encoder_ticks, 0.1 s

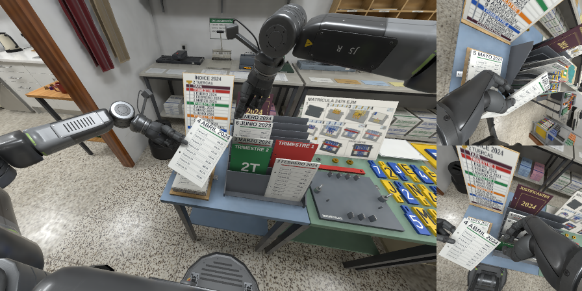R joints 119 21 -99 87 -75 76 -96, 471 5 347, -32 34 -88, 90 -16 -40, 14, tips 15 33 124, 24 61 126, 7 62 125, -10 41 64, -22 39 58. L joints 83 66 -91 96 137 -57 59, 436 184 230, -36 -92 -15, -62 11 78, 0, tips 15 -39 124, 23 -54 125, 6 -53 125, -10 -41 57, -22 -42 51. Torso joints 376. Base. Head 8 45. Camera 74 13 600, 70 10 -71, 14 -99 0
3398,2292,916,3042,1200,2916,954,14,15,33,124,24,61,126,7,62,125,-10,41,64,-22,39,58,2995,2800,1018,3145,3606,1399,2718,0,15,-39,124,23,-54,125,6,-53,125,-10,-41,57,-22,-42,51,376,0,0,2048,2140,2560

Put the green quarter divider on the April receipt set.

3424,2317,882,3144,1097,2878,998,14,15,33,125,23,61,126,7,62,125,-10,41,66,-21,39,58,2972,2797,1001,3112,3621,1388,2767,0,17,-56,118,22,-46,122,5,-45,121,-10,-43,56,-21,-42,50,376,0,0,2048,2139,2560
